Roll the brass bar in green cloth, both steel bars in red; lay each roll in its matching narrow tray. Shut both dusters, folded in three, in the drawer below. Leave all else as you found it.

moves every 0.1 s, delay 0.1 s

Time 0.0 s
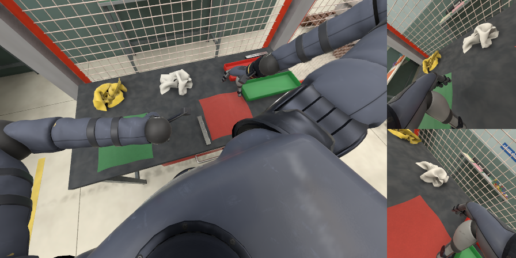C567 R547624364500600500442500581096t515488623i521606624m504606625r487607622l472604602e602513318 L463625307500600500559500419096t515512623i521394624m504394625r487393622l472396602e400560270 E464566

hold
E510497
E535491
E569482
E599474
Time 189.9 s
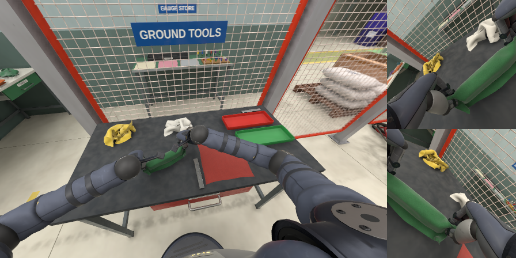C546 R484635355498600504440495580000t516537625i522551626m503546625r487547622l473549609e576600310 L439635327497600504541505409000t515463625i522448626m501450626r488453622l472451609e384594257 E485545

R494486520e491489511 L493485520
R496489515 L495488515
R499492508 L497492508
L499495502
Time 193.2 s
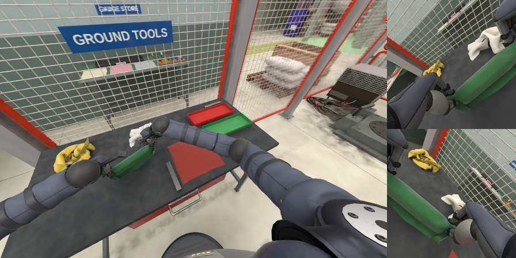C546 R442630351497600503421495561000t516537625i522551626m503546625r487547622l473549609e541595316 L407630313496600504564505424000t515463625i522448626m501450626r488453622l472451609e368583233 E485545

R490497496500498501500 L493498491500498500500 B500500493
R493497497501498500500 L495497493500498500500 B500500496
R494497497501498500500 L496498495500498500500
R495497498 L496499495
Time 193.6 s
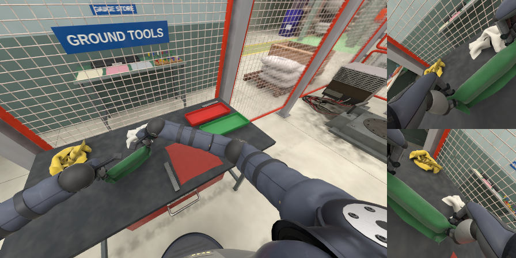C546 R438630349496600504419495558000t516537625i522551626m503546625r487547622l473549609e538595316 L404630310496600503567505426000t515463625i522448626m501450626r488453622l472451609e367581230 E485545

R496497499500499500500 L497498496
R498497499 L499498497
hold
hold
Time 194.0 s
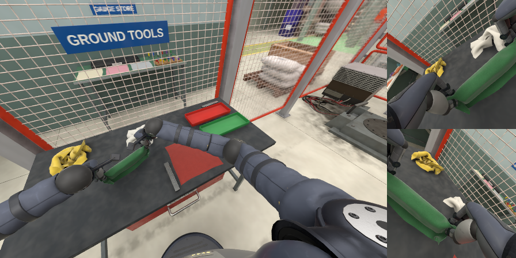C546 R437630349497600503418495558000t516537625i522551626m503546625r487547622l473549609e537595316 L403630309496600503567505426000t515463625i522448626m501450626r488453622l472451609e367580229 E485545

hold
R501499499 L501499499
hold
B500500499
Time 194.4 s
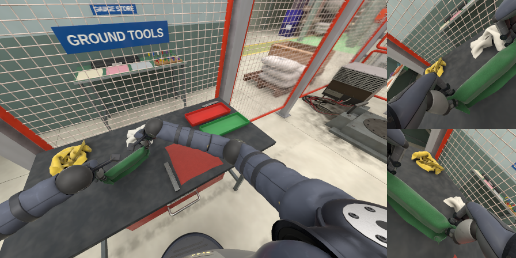C546 R437631348497600503418495558000t516537625i522551626m503546625r487547622l473549609e537595316 L403630309496600503567505426000t515463625i522448626m501450626r488453622l472451609e367580229 E485545

hold
B500500497
B500500496
B500500496
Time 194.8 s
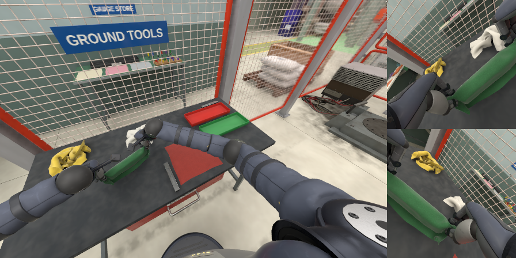C546 R437631348497600503418495558000t516537625i522551626m503546625r487547622l473549609e537595316 L403630309496600503567505426000t515463625i522448626m501450626r488453622l472451609e367580229 E485545

B500500496
B500500495
B500500494
B500500494
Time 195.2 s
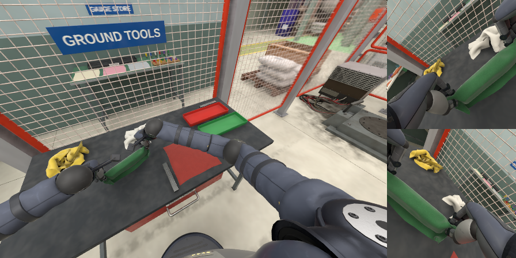C546 R437631348497600503418495558000t516537625i522551626m503546625r487547622l473549609e537595316 L403630309496600503567505426000t515463625i522448626m501450626r488453622l472451609e367581229 E485545

B500500494
B500500493
B500500492
B500500492
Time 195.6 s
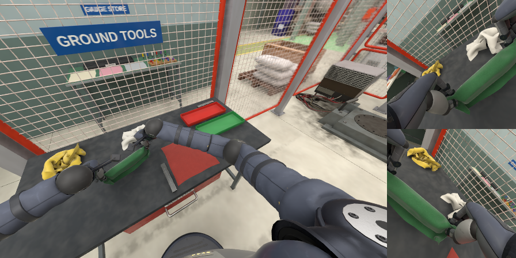C546 R437631348497600503418495558000t516537625i522551626m503546625r487547622l473549609e537595316 L403630309496600503567505426000t515463625i522448626m501450626r488453622l472451609e367581229 E485545

B500500492
B500500492
B500500492
B500500491
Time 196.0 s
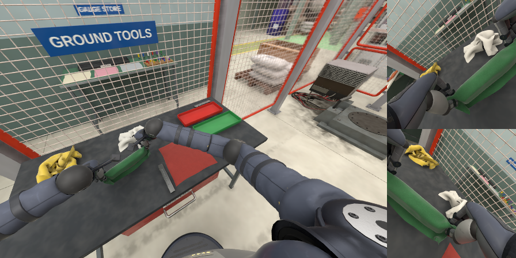C546 R437631348497600503418495558000t516537625i522551626m503546625r487547622l473549609e537595316 L403630309496600503567505426000t515463625i522448626m501450626r488453622l472451609e367581229 E485545

B500500491
B500500491
B500500492
B500500492
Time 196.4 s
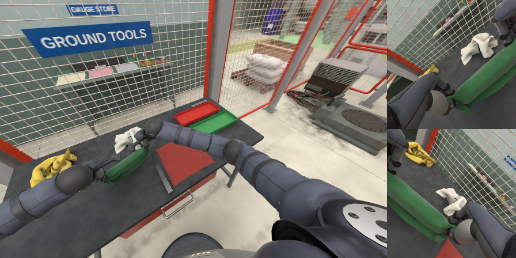C546 R437631348496600503418495558000t516537625i522551626m503546625r487547622l473549609e537595316 L403630309496600503567505426000t515463625i522448626m501450626r488453622l472451609e367580229 E485545

B500500492
B500500492
B500500492
B500500492
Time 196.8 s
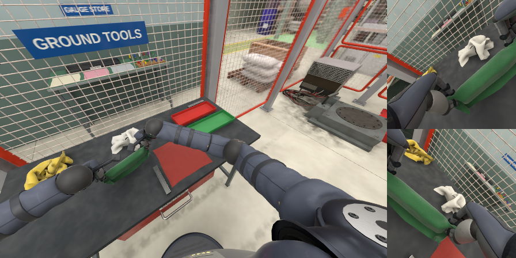C546 R437631348496600503418495558000t516537625i522551626m503546625r487547622l473549609e537595316 L403630309496600503567505426000t515463625i522448626m501450626r488453622l472451609e367581229 E485545

B500500493
B500500494
B500500494
B500500494
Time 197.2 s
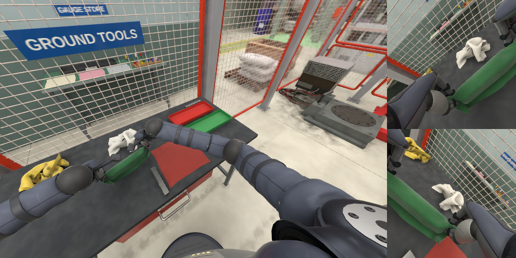C546 R437631348496600503418495558000t516537625i522551626m503546625r487547622l473549609e537595316 L403630309496600503567505426000t515463625i522448626m501450626r488453622l472451609e367581229 E485545

B500500495
B500500496
B500500497
B500500497
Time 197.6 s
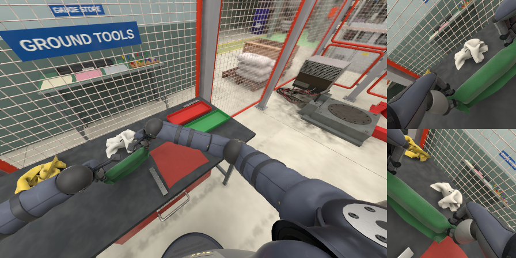C546 R437631348496600503418495558000t516537625i522551626m503546625r487547622l473549609e537595316 L403630309496600503567505426000t515463625i522448626m501450626r488453622l472451609e367581229 E485545

B500500497
hold
hold
hold
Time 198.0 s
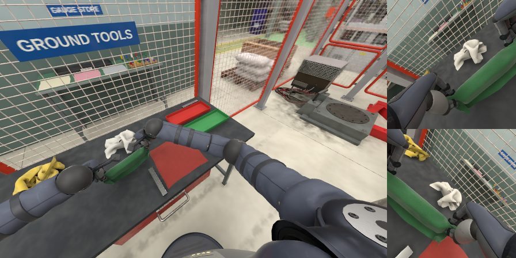C546 R437631348496600503418495558000t515537625i522551626m503546625r487547622l473549609e537595316 L403630309496600503567505426000t515463625i522448626m501450626r488453622l472451609e367581229 E485545

B500500500
B500500499
B500500498
B500500497
B500500496
B500500495
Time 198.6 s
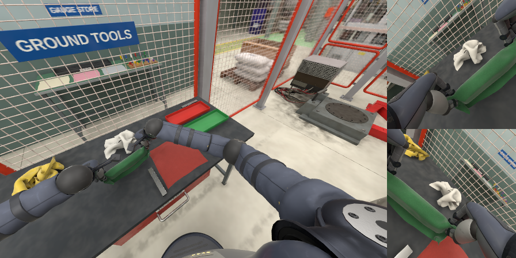C546 R437631348496600503418495558000t515537625i522551626m503546625r487547622l473549609e537595316 L403630309496600503567505426000t515463625i522448626m501450626r488453622l472451609e367581229 E485545

B500500495
B500500494
B500500494
B500500494
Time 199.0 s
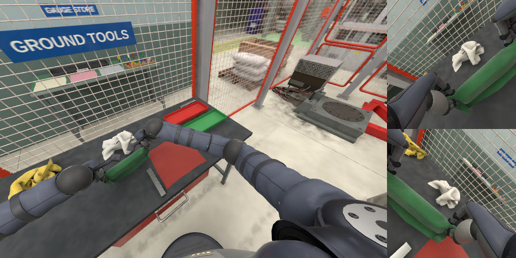C546 R437631348496600503418495558000t515537625i522551626m503546625r487547622l473549609e537595316 L403630309496600503567505426000t515463625i522448626m501450626r488453622l472451609e367581229 E485545

B500500493
B500500492
B500500492
B500500492
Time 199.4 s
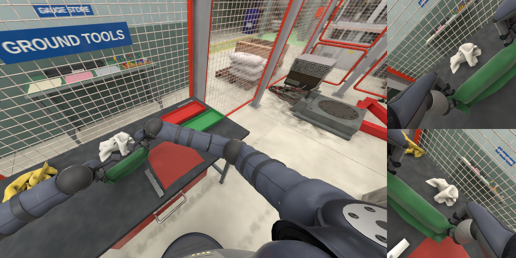C546 R437631348496600503418495558000t515537625i522551626m503546625r487547622l473549609e537595316 L403630309496600503567505426000t515463625i522448626m501450626r488453622l472451609e367581229 E485545

B500500492
B500500492
B500500492
B500500491
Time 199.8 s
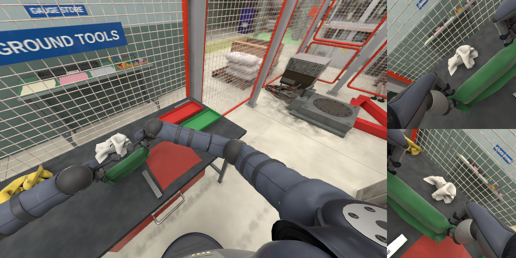C546 R437631348496600503418495558000t515537625i522551626m503546625r487547622l473549609e537595316 L403630309496600503567505426000t516463625i522448626m501450626r488453622l472451609e367581229 E485545

B500500491
B500500491
B500500492
B500500492
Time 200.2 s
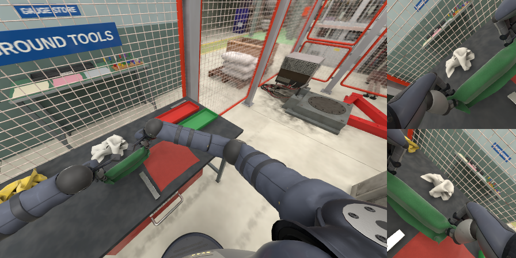C546 R437631348496600503418495558000t515537624i522551626m503546625r487547622l473549609e537595316 L403630309496600503567505426000t516463625i522448626m501450626r488453622l472451609e367581229 E485545

B500500492
B500500492
B500500493
B500500493
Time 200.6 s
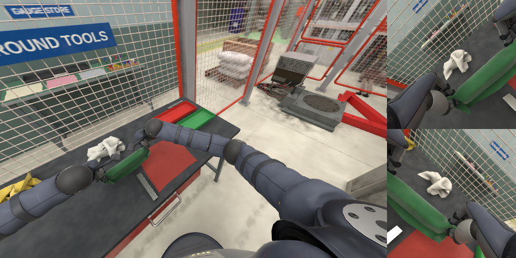C546 R437631348496600503418495558000t515537624i522551626m503546625r487547622l473549609e537595316 L403630309496600503567505426000t516463625i522448626m502450626r488453622l472451609e367581229 E485545

B500500493
B500500494
B500500495
B500500495
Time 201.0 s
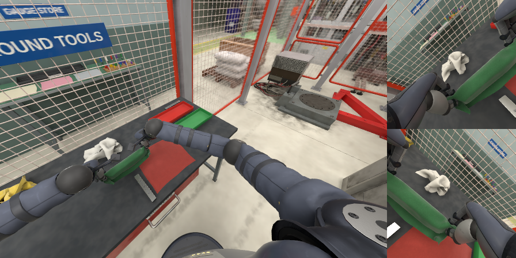C546 R437631348496600503418495558000t515537624i522551626m503546625r487547622l473549609e537595316 L403630309496600503567505426000t516463625i522448626m502450626r488453622l472451609e367581229 E485545

B500500495
B500500496
hold
B500500498
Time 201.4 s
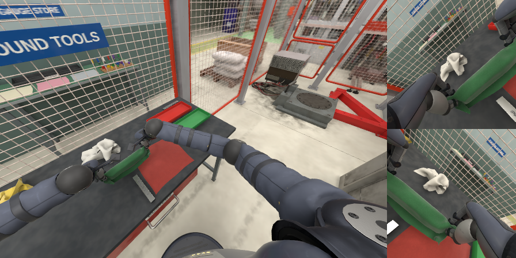C546 R437631348496600503418495558000t515537624i522551626m503546625r487547622l473549609e537595316 L403630309496600503567505426000t516463625i522448626m502450626r488453622l472451609e367581229 E485545

hold
hold
hold
B500500499
hold
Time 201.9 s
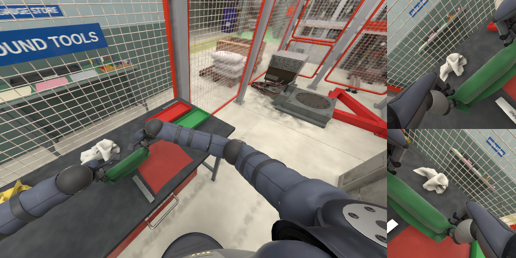C546 R437631348496600503418495558000t515537624i522551626m503546625r487547622l473549609e537595316 L403630309496600503567505426000t516463625i522448626m502450626r488453622l472451609e367581229 E485545

B500500498
B500500497
B500500496
B500500495
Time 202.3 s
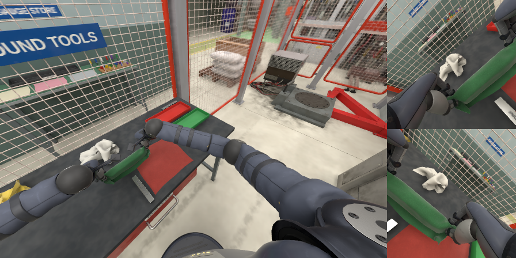C546 R437631348496600503418495558000t515537624i522551626m503546625r487547622l473549609e537595316 L403630309496600503567505426000t516463625i522448626m502450626r488453622l472451609e367581229 E485545

B500500495
B500500494
B500500494
B500500493
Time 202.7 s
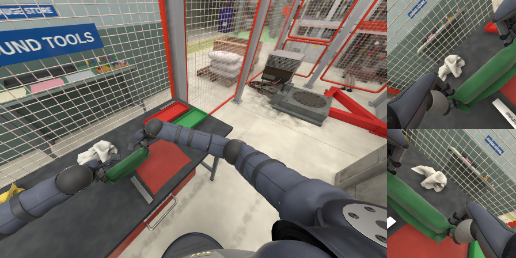C546 R437631348496600503418495558000t515537624i522551626m503546625r487547622l473549609e537595316 L403630309496600503567505426000t516463625i522448626m502450626r488453622l472451609e367581229 E485545

B500500493
B500500493
B500500492
B500500492
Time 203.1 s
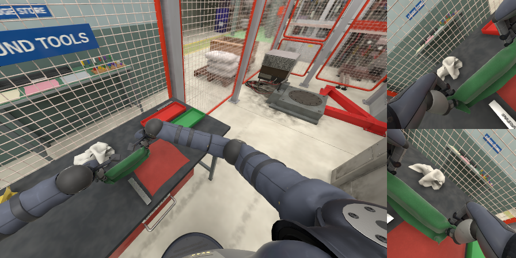C546 R437631348496600503418495558000t515537624i522551626m503546625r487547622l473549609e537595316 L403630309496600503567505426000t516463625i522448626m502450626r488453622l472451609e367581229 E485545

B500500492
B500500492
B500500491
B500500491
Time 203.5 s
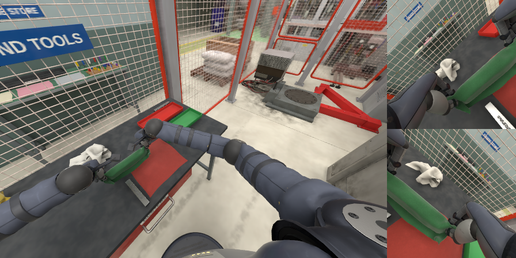C546 R437631348496600503418495558000t515538624i522551626m503546625r487547622l473549609e537595316 L403630309496600503567505426000t516463625i522448626m502450626r488453622l472451609e367581229 E485545

B500500491
B500500491
B500500492
B500500492
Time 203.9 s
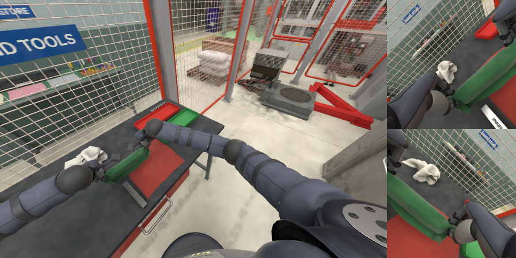C546 R437631348496600503418495558000t515538624i522551626m503546625r487547622l473549609e537595316 L403630309496600503567505426000t516463625i522448626m502450626r488453622l472451609e367581229 E485545

B500500492
B500500492
B500500493
B500500493
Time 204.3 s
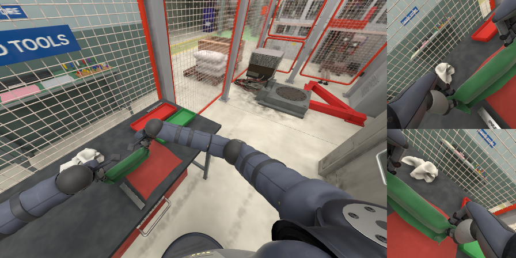C546 R437631348496600503418495558000t515538624i522551626m503546625r487547622l473549609e537595316 L403630309496600503567505426000t516463625i522448626m502450626r488453622l472451609e367581229 E485545

B500500494
B500500494
B500500495
B500500495
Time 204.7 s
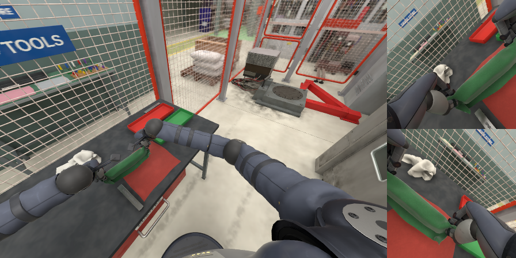C546 R437631348496600503418495558000t515538624i522551626m503546625r487547622l473549609e537595316 L403630309496600503567505426000t516463625i522448626m502450626r488453622l472451609e367581229 E485545

B500500496
B500500497
B500500497
hold
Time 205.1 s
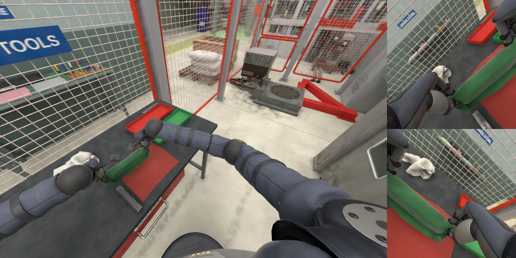C546 R437631348496600503418495558000t515538624i522551626m503546625r487547622l473549609e537595316 L403630309496600503567505426000t516463625i522448626m502450626r488453622l472451609e367581229 E485545

hold
B500500500
hold
B500500499
B500500498
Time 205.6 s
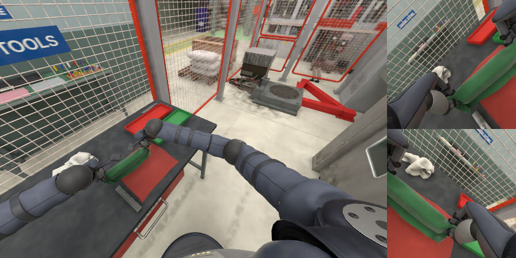C546 R437631348496600503418495558000t515538624i522551626m503546625r487547622l473549609e537595316 L403630309496600503567505426000t516463625i522448626m502450626r488453622l472451609e367581229 E485545

B500500497
B500500497
B500500496
B500500495
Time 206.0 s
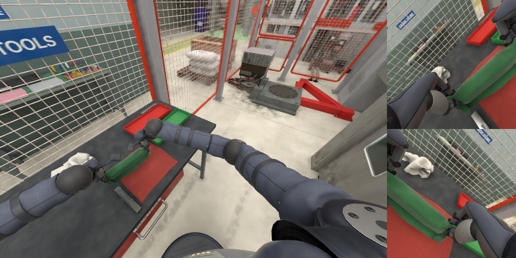C546 R437631348496600503418495558000t515538624i522551626m503546625r487547622l473549609e537595316 L403630309496600503567505426000t516463625i522448626m502450626r488453622l472451609e367581229 E485545

B500500494
B500500494
B500500494
B500500494
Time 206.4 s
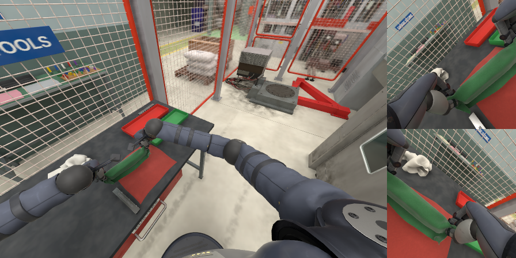C546 R437631348496600503418495558000t515538624i522551626m503546625r487547622l473549609e537595316 L403630309496600503567505426000t516463625i522448626m502450626r488453622l472451609e367581229 E485545

B500500493
B500500492
B500500492
B500500492
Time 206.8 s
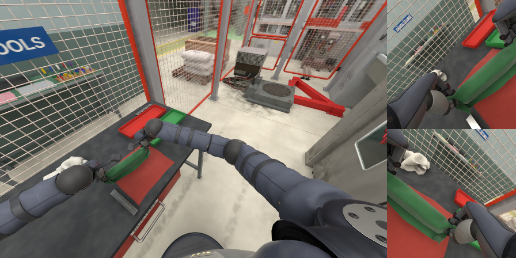C546 R437631348496600503418495558000t515538624i522551626m503546625r487547622l473549609e537595316 L403630309496600503567505426000t516463625i522448626m502450626r488453622l472451609e367581229 E485545

B500500492
B500500491
B500500491
B500500491
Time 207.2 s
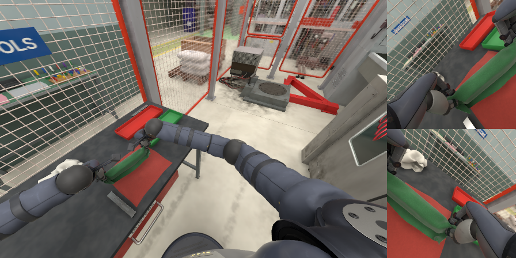C546 R437631348496600503418495558000t515538624i522551626m503546625r487547622l473549609e537595316 L403630309496600503567505426000t516463625i522448626m502450626r488453622l472451609e367581229 E485545

B500500492
B500500492
B500500492
B500500491
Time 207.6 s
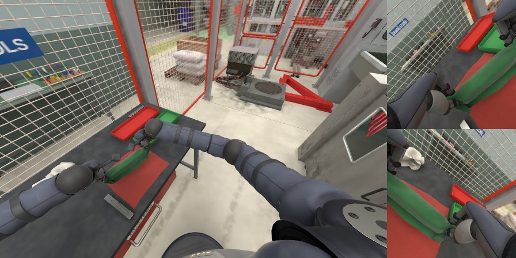C546 R437631348496600503418495558000t515538624i522551626m503546625r487547622l473549609e537595316 L403630309496600503567505426000t516463625i522448626m502450626r488453622l472451609e367581229 E485545

B500500492
B500500493
B500500493
R500498500 B500500493
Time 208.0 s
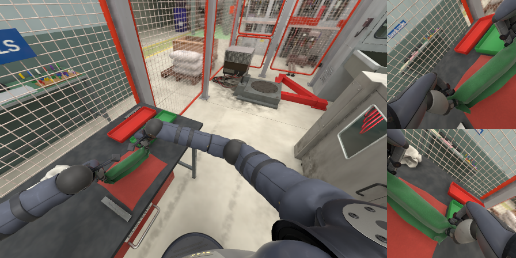C546 R437631348496600503418495558000t515538624i522551626m503546625r487547622l473549609e537595316 L403630309496600503567505426000t516463625i522448626m502450626r488453622l472451609e367581229 E485545

B500500494
B500500494
B500500495
B500500496
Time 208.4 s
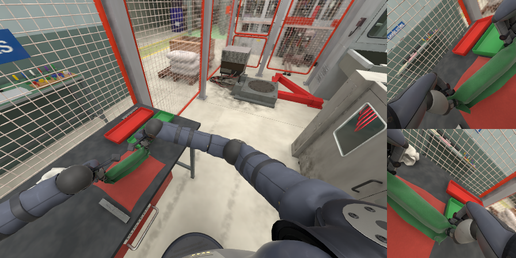C546 R437631349496600503418495558000t515538624i522551626m503546625r487547622l473549609e537595316 L403630309496600503567505426000t516463625i522448626m502450626r488453622l472451609e367581229 E485545

B500500496
B500500497
B500500498
B500500498
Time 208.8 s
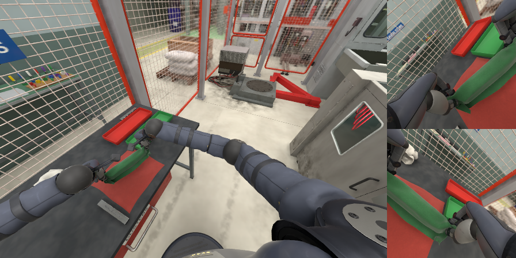C546 R437631349496600503418495558000t515538624i522551626m503546625r487547622l473549609e537595316 L403630309496600503567505426000t516463625i522448626m502450626r488453622l472451609e367581229 E485545

hold
hold
hold
B500500499
B500500498
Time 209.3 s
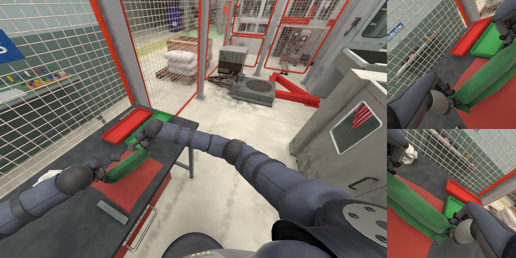C546 R437631349496600503418495558000t515538624i522551626m503546625r487547622l473549609e537595316 L403630309496600503567505426000t516463625i522448626m502450626r488453622l472451609e367581229 E485545

B500500497
B500500497
B500500496
B500500495
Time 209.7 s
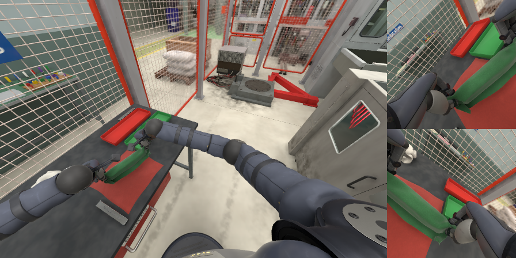C546 R437631349496600503418495558000t515538624i522551626m503546625r487547622l473549609e537595316 L403630309496600503567505426000t516463625i522448626m502450626r488453622l472451609e367581229 E485545

B500500494
B500500494
B500500493
B500500493
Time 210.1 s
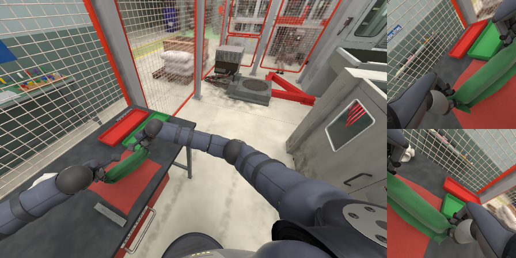C546 R437631349496600503418495558000t515538624i522551626m503546625r487547622l473549609e537595316 L403630309496600503567505426000t516463625i522448626m502451626r488453622l472451609e367581229 E485545

B500500493
B500500493
B500500492
B500500491
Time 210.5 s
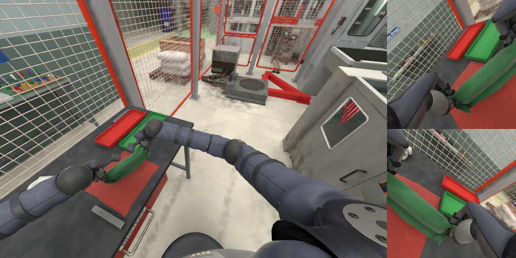C546 R437631349496600503418495558000t515538624i522551626m503546625r487547622l473549609e537595316 L403630309496600503567505426000t516463625i522448626m502451626r488453622l472451609e367581229 E485545

B500500491
B500500491
B500500492
B500500492
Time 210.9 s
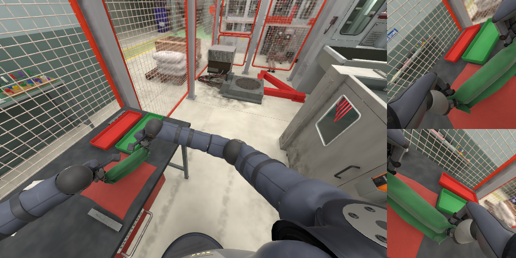C546 R437631349496600503418495558000t515538624i522551626m503546625r487547622l473549609e537595316 L403630309496600503567505426000t516463625i522448626m502451626r488453622l472451609e367581229 E485545

B500500491
B500500491
B500500492
B500500492
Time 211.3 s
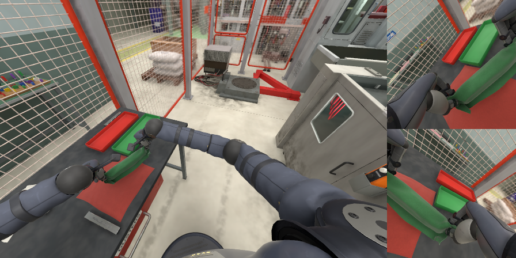C546 R437631349496600503418495558000t515538624i522551626m503546625r487547622l473549609e537595316 L403630309496600503567505426000t516463625i522448626m502451626r488453622l472451609e367581229 E485545

B500500492
B500500493
B500500493
B500500493
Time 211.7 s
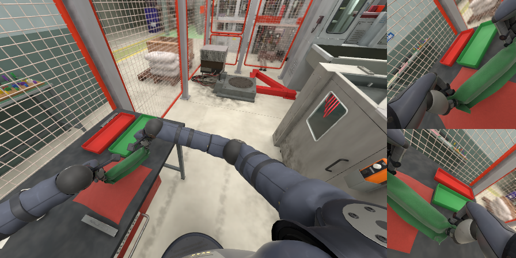C546 R437631349496600503418495558000t515538624i522551626m503546625r487547622l473549609e537595316 L403630309496600503567505426000t516463625i522448626m502451626r488453622l472451609e367581229 E485545

B500500494
B500500495
B500500495
B500500495
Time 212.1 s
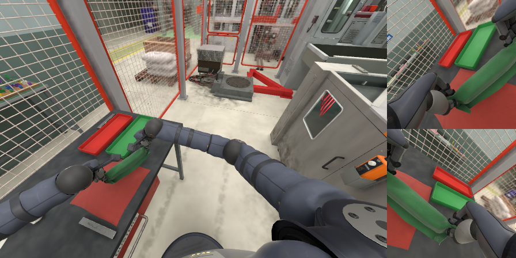C546 R437631349496600503418495558000t515538624i522551626m503546625r487547622l473549609e537595316 L403630309496600503567505426000t516463625i522448626m502451626r488453622l472451609e367581229 E485545

B500500496
B500500497
hold
B500500499
